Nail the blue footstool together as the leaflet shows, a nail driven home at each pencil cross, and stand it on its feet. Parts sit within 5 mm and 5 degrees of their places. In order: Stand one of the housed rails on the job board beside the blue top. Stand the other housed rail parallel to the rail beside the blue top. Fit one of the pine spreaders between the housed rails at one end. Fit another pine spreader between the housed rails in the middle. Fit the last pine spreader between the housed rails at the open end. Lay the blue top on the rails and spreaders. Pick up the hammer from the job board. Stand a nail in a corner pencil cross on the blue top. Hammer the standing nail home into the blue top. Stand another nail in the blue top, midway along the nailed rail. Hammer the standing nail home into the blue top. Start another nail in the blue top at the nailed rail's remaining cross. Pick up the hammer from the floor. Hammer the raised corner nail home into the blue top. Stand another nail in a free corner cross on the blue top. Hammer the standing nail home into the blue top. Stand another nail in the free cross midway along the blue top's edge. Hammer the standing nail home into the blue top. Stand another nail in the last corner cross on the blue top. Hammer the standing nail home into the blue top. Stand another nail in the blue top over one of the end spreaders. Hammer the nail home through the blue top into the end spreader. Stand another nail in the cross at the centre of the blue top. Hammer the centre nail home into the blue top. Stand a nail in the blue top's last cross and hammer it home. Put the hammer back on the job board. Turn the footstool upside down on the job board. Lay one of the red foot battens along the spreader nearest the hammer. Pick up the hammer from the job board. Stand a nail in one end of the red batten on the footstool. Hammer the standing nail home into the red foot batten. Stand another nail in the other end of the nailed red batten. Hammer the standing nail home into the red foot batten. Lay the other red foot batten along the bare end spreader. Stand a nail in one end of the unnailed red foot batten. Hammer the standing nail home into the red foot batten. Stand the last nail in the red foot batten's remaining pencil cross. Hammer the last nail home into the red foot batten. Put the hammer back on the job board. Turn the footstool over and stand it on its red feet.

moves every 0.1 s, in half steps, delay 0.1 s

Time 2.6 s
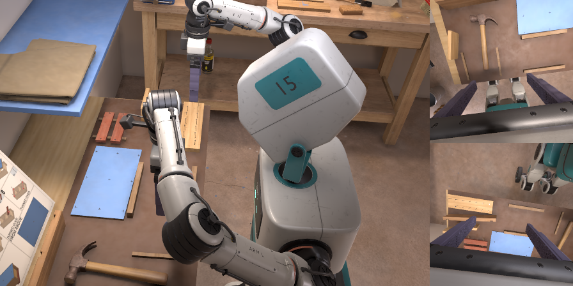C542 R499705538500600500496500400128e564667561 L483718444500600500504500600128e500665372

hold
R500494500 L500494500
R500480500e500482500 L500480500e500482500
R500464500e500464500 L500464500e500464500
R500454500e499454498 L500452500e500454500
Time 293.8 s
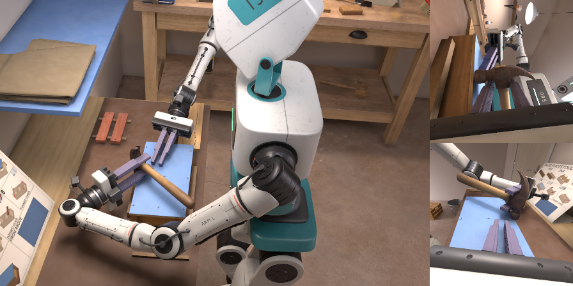C542 R471761511471533410405500530014e520700629 L467743502572483568486402490030e488747428

L499444490515502501500e496494501
L507632517454500500500e504502492
L510728526422500500500e503502497
L501546504487500498500e502502499
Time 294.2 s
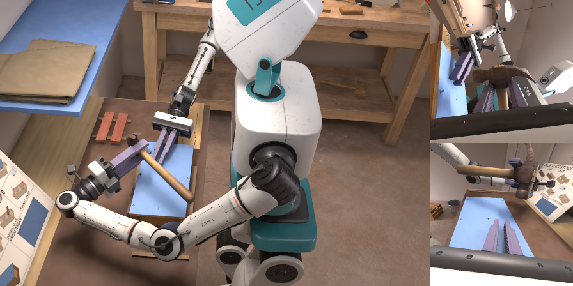C542 R470761511471533410405500531014e520700629 L467747502572487568486401496031e487746428

L493352483547500502500e499498498
L490334480554500500500
L499446490515500501500
L507634515454500500500
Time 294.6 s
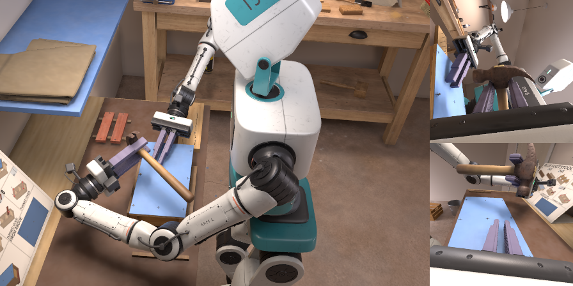C542 R470761511471533410405500531014e520700629 L466727500572472564486405473031e487746428

L510728526422500500500
L502544506487500498500e501500497
L493352485546500500500e499498496
L490334480554502500500e497498503
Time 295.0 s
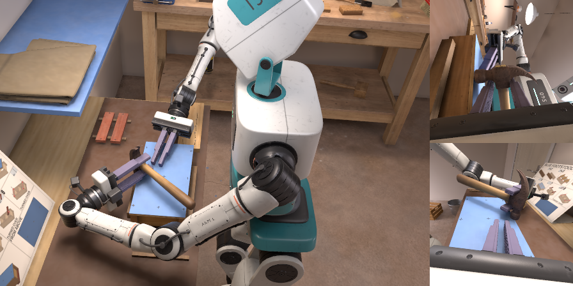C542 R471761511471533410405500530014e520700629 L467743502571482568486402490030e488747428

L499444490515502501500
L507632517456500499500
L510728526424498499500
L501546504485500499500e503500495
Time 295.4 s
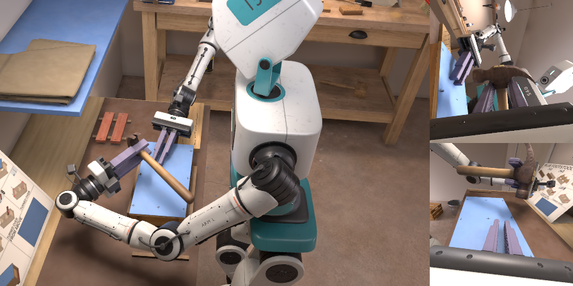C542 R470761511471533410405500531014e520700629 L467747502572486568486401495031e487747429

L493352483544500501500e496494495
L490334480554500500500
L499446490515502501500
L507632515456500499500
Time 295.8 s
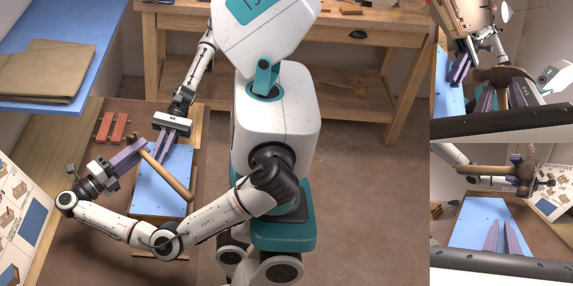C542 R470761511471533410405500531014e520700629 L466727500572472564486405473031e487746428

L510726526424500499500
L501546504485500499500e501500496
L493360485540498506500e496494489
L489376485522500516500e486480477
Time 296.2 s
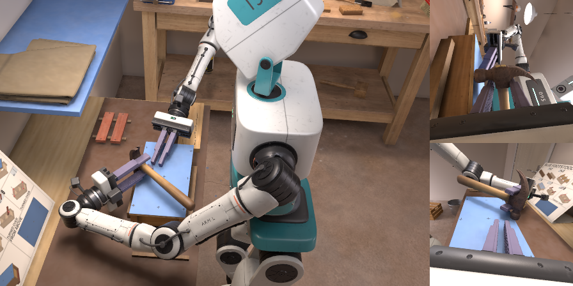C542 R471761511471533410405500530014e520700629 L467743501571482568485402490030e488747428

L498494492467500529500
L499544498462498520500
L497518499485500507500
hold
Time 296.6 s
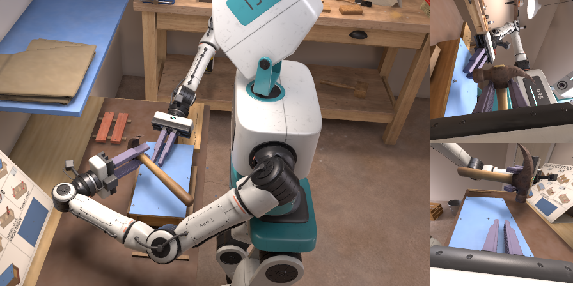C542 R470761511471533410405500531014e520700629 L466737500573500569500400500031e485742423

hold
hold
hold
L501454497527502479500
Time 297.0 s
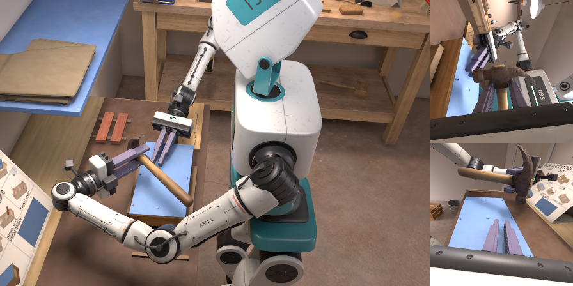C542 R470761511471533410405500531014e520700629 L466737500573500568500400500031e485742423

L501418496550502459500
L500442494536502470500
L500504500505502490500
L507642521453500498500
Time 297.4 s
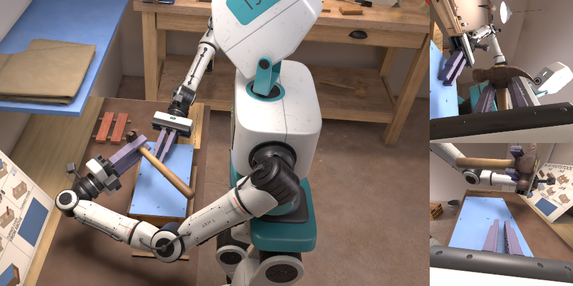C542 R470761511471533410405500531014e520700629 L466728499571471564481404478031e488747428

L512730530422500500500e503502495
L503548503485500499500e501502491
L492356482545498503500e500500494
L490336480554500500500e499500503
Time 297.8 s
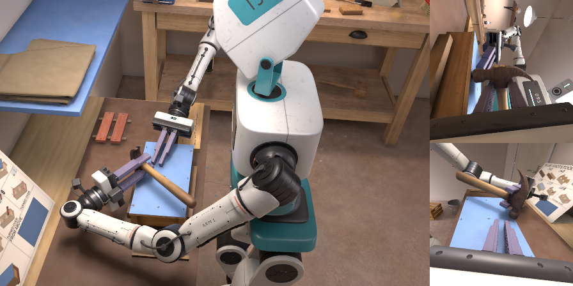C542 R470761511471532410405500530014e520700629 L466736501570475567480403485030e488748427

L499446492513502502500
L507634517454500500500
L508728527422500500500
L501548504485500499500e501502497
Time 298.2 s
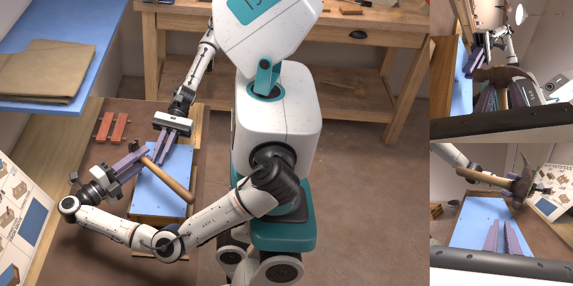C542 R470761511471533410405500531014e520700629 L467748502571485569480402500034e488747428

L495354483546500500500e498498494
L490336480554500500500
L498444492513500502500
L507632517454500500500
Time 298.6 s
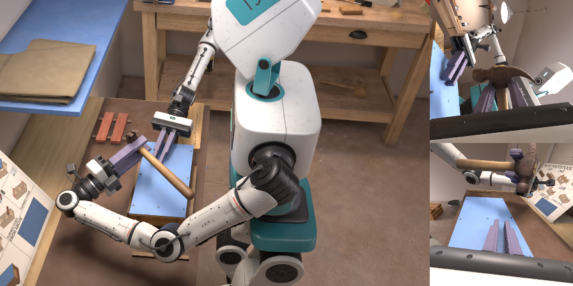C542 R471761511471533410405500531014e521700629 L466728500571472564481404479031e488747427

L510728526424500499500
L503546503487500498500e501502497
L493354483546500500500e499498498
L488336481554500498500e497498505
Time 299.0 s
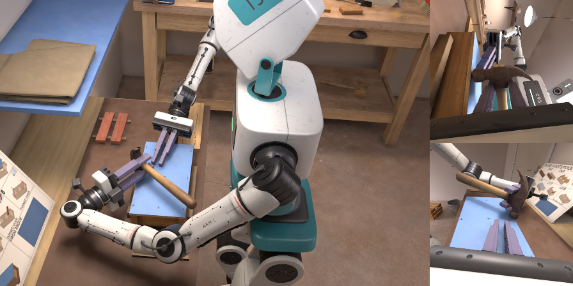C542 R470761511471533410405500530014e520700629 L466736501571475566480403485030e488748427

L499444492515502501500e496494501
L507632517456500499500e503502491
L508728527424498499500e503502495
L501546504485500499500e503502497
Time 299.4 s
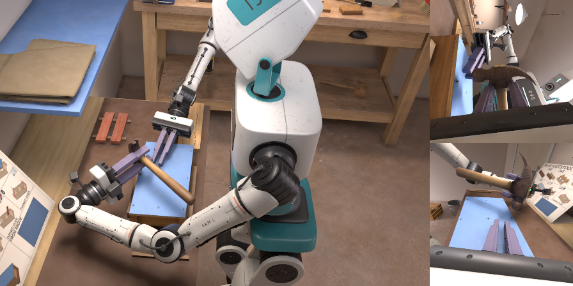C542 R470761511471533410405500531014e520700629 L467748502571485569480402500035e488747427

L495354483544500501500e500502500
L489334478554500498500
L499444490515502501500
L507634517456500499500
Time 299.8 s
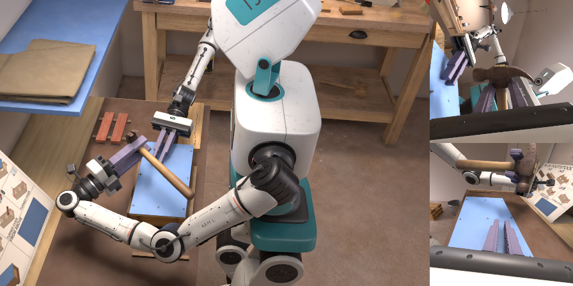C542 R471761511471533410405500531014e520700629 L467728499571472564481404479031e488747427

L509728529424500499500
L501546504485500499500e501500496
L495354483546500500500e498498494
L489334478556500497500
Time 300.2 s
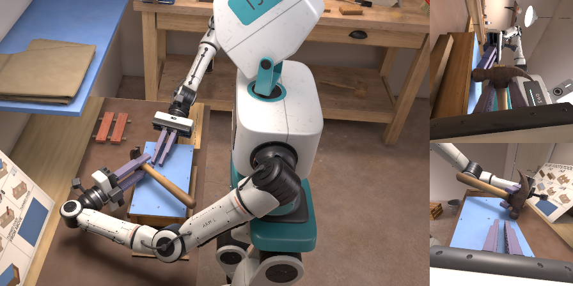C542 R470761511471533410405500530014e520700629 L466736501571475566480403485030e488748427

L499444490515500501500
L507632517454500500500
L509728529422500500500
L501546504485500499500e501498497
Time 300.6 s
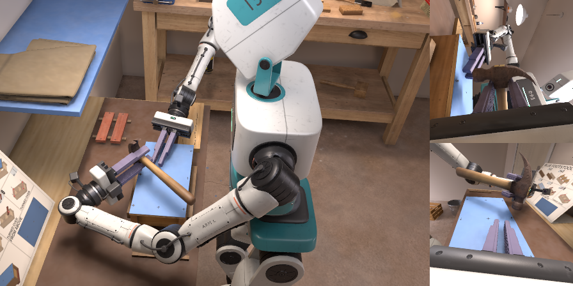C542 R470761511471533410405500531014e520700629 L467748502571486569480402500035e488747428

L493354483546500500500e499496496
L487334479556500499500
L499444490515502501500
L509632516456500499500
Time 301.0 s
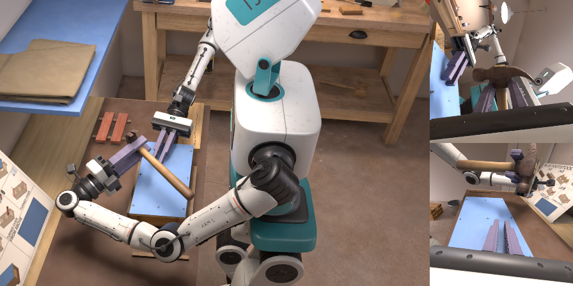C542 R471761511471533410405500531014e520700629 L466728500571472564481404479031e488747428

L511728528424500499500
L501546504485500499500e501500496
L493354483546500500500e498496494
L487334479556500497500e497498503
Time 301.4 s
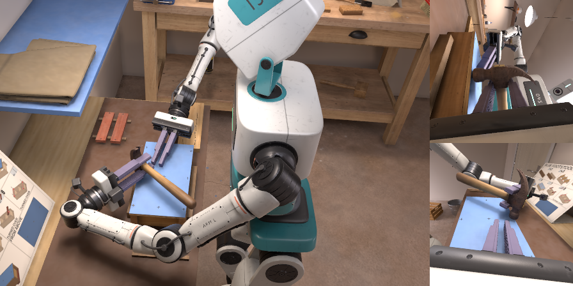C542 R470761511471533410405500530014e520700629 L467736501571475566480403485030e488748427

L499444490515500501500
L507632517454500500500
L510728526422500500500
L501544504487500498500e501502497
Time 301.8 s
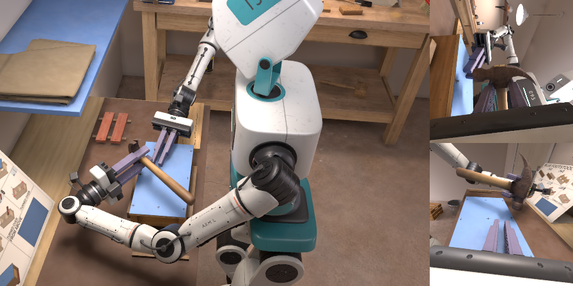C542 R470761511471533410405500531014e520700629 L467748502571486569480402500035e488747428

L493354483546500500500e499500498
L488334481556500497500e497500505
L499442490515502501500
L507632517454500500500
